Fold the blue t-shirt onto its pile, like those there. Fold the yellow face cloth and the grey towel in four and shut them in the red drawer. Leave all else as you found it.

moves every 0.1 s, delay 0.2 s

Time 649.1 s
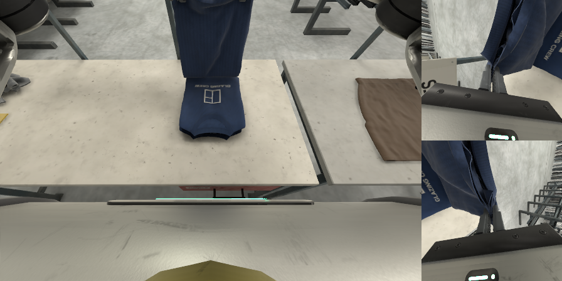C562 R526546405500571571499429571007e570515309 L478546404500571571500571429005e434514308 E500562

hold
hold
hold
hold
L500499499
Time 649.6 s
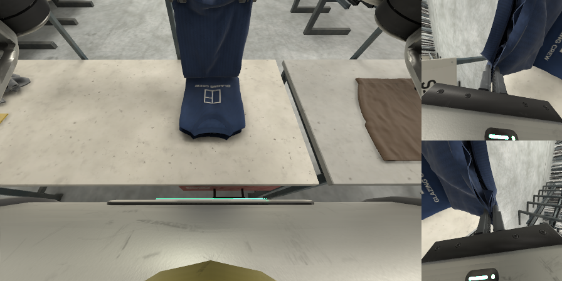C562 R526546405500571571499429571007e570515309 L478546405500571571500571429005e435514308 E500562

hold
hold
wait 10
R502500504 L501500504501500500500
R504500508 L502500508
R504501509501501501500 L503501510501500500500
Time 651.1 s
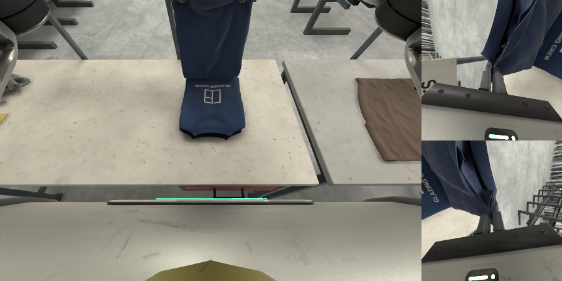C562 R526546405500570571499429570007e569515309 L478546405500571571500571429005e435514309 E500562

R503502508 L503501509
R502501506 L502502506502500500500
R501501504501500500500 L502502504
R501502502 L500503502
R501504500 L500504500
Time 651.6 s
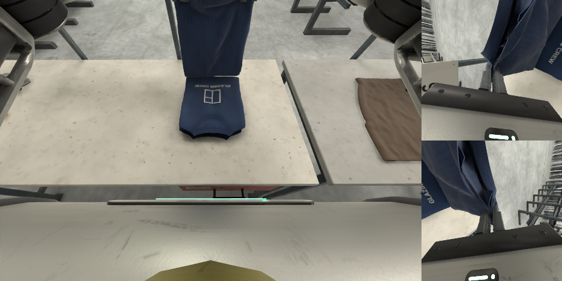C562 R528547409499570572500428570007e567516309 L479547409500569572500572431005e440515309 E500562

R500505499 L500505499e499497500
R500506499 L500505499e499498500
R500506499 L500505498
R500506498 L500506498
R500506495 L500506496
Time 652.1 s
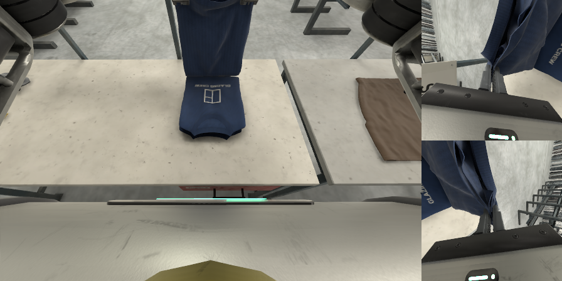C562 R528549409500570572500428570007e567518309 L479549409500569572500572431005e439515309 E500562

R500505493501500500500 L500506493501500500500
R500505490 L500506490
R500506488501500500500e514498497 L499506488
R500507486 L500506486501500500500
R500507486501500500500 L500507486
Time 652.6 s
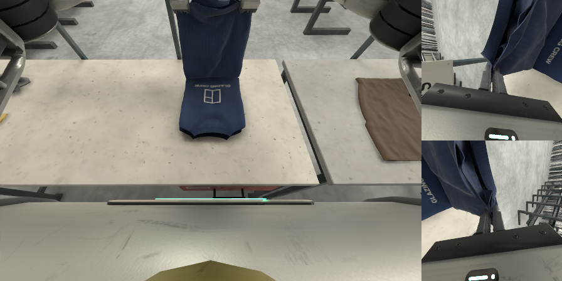C562 R528553405500569572500428569007e573519308 L479552405500569573500573431005e434516309 E500562

R500508486501500500500 L500508486501500500500
R501508487502500500500 L500509487501500501500
R500509487 L500509487502500501500
R500510486 L500509486
R500511486501500500500 L500510486501500500500
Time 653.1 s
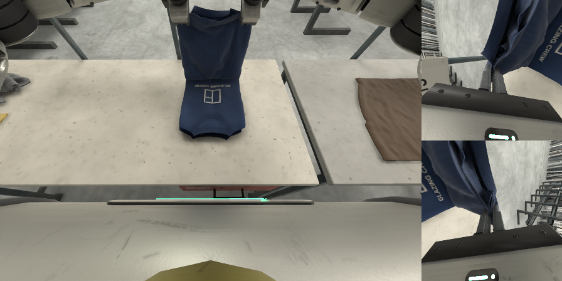C562 R528557397500567574500426567007e580520306 L479557397499567574500574433005e427517307 E500562

R500511486502500500500 L500511486501500500500
R500512486 L500512486502500500500
R500511486502501500500 L500512486
R500512485 L500512486501500500500
R500512485501500500500 L500512485501500500500
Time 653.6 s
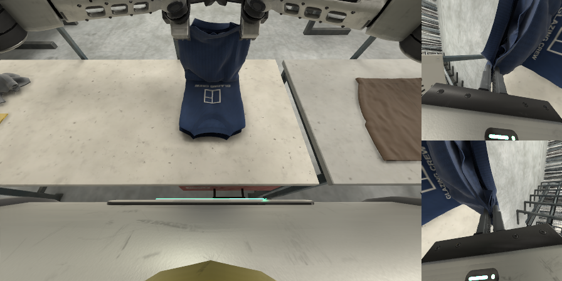C562 R528563390500565576500424565007e585523305 L479563390500565576500576435005e422519306 E500562

R500512485501500500500 L500512485502500500500e494501498
R500512485502500500500 L500513485502500500500e494503498
R499514485502500500500 L500513485502500500500e494505498
R500514485502500500500 L500514485
R500514484e506504497 L500515484501500500500
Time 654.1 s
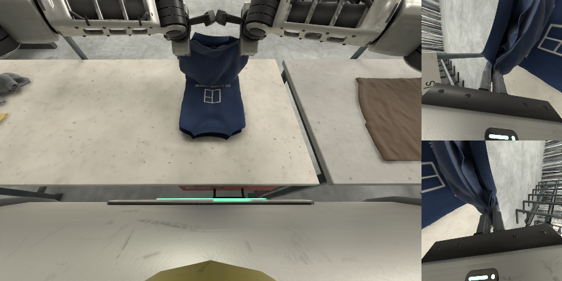C562 R528569382500563577500423563007e589526303 L479569382500563578500578437005e418521305 E500562

R500514484502500501500 L499514484502500500500
R499514484 L499514484502500500500
R499515484502500500500 L500515484502500500500
R499515485 L500516484
R500515485502500500500 L499515485502500500500
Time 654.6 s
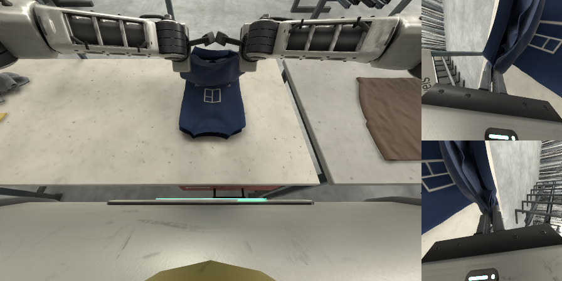C562 R527576373500561579500421561007e593529301 L479577373500561579500579439005e415525304 E500562

R500514485 L499514485
R500514485502500500500 L500514485502500500500
R500514485 L500514485
R499514485502500500500 L500513486502500500500
R499513486 L500513486e500506499
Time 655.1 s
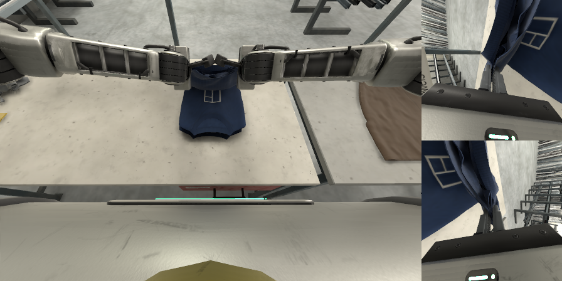C562 R527584365500559581500419559007e594534299 L479584365500559581500581441005e413530302 E500562

R500513486502500500500 L499513486502500500500
R500513486 L500513486502500500500
R500514486502500500500 L499514486502499500500
R499512487 L500513486
R500513486502500500500 L500513487502500501500
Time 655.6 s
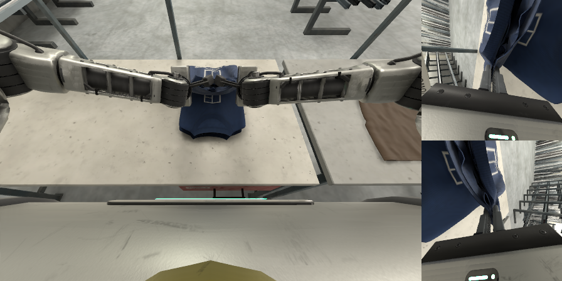C562 R527592357499556583500417556007e595540298 L479592357500556583501583444005e413536302 E500562

R500512487 L500513487
R499513487502500500500 L500513487502500500500
R499512487 L500512487
R499512487502500500500 L500511488502500500500
R500507492 L500507492
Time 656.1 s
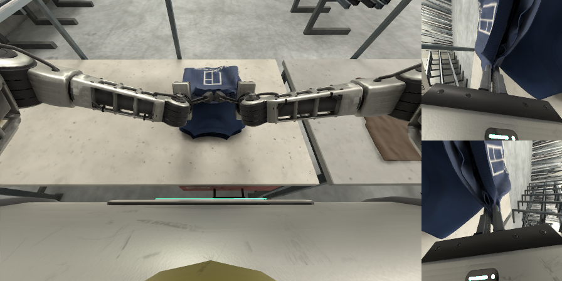C562 R527599350500554584500416554007e595546296 L479599350499554584501584446005e413541301 E500562

L500503497
hold
hold
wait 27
R500502497e499498501 L500501496
R501504493 L500503493
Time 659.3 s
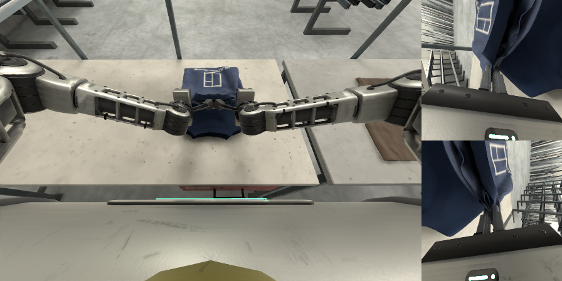C562 R527601348500553585500415553007e595547296 L479601348499553585500585447005e413543300 E500562

R501504492 L500504491
R501505492 L501504492501500500500
R501505492 L501504492
R501505492501500500500 L501505492e501503500
R501504493 L500505492e500502500
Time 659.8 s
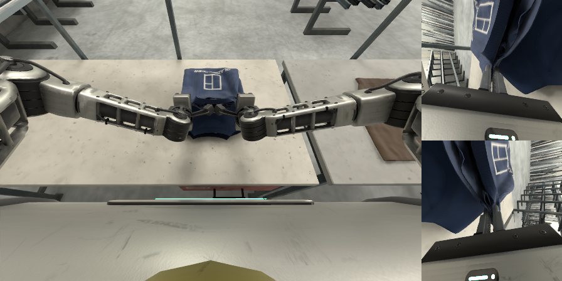C562 R527603344500553585500415553007e595549295 L479603344499552585500585448005e414545300 E500562

R501505493 L500505493501501500500e501502500
R501505493 L500505493
R500505494501501500500 L500505494
R500505495 L500505494
R500506494 L500505494
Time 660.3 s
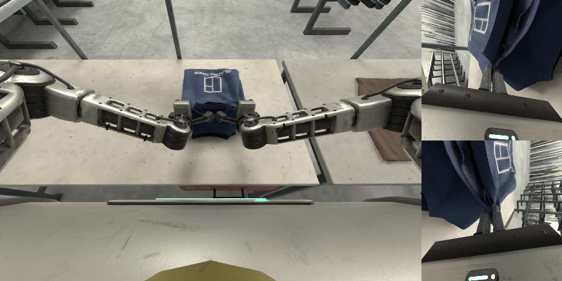C562 R528606341500552585500415552007e595551294 L479606341500552586500586448005e414547300 E500562

R500506494 L500505494501500500500
R500506494501500500500 L500506495
R500505495 L500506495
R500505496 L500506495
R500506496 L500506495501500500500
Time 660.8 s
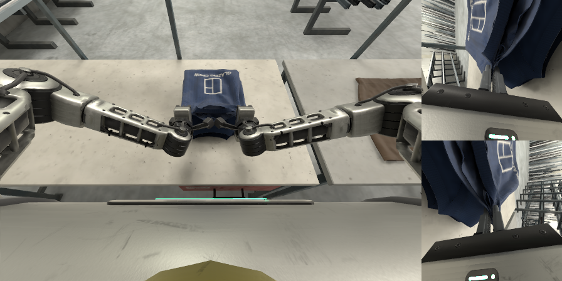C562 R528609338500551586500414551007e594554293 L479609338500551586500586449005e415549299 E500562

R500507495501500500500 L500507496
R499506495 L500506496
R500506496 L500506496
R500504498
hold
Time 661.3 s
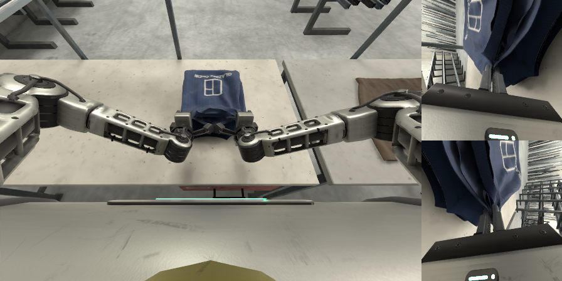C562 R528612336500551586500414551007e594556292 L479612335500550586500586450005e415552298 E500562

hold
hold
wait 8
R500502497 L500502497
R500503494501499500500 L500504495
R500503493 L501504494501499500500
